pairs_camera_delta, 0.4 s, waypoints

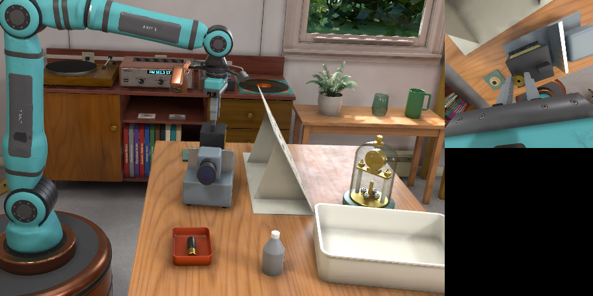R -23 -101 1599, -5 93 37, -22 36 -91, 23. Camera 725, 5 -92 -38

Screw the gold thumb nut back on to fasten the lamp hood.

position x=+0 y=+11 z=+4 grip=-7
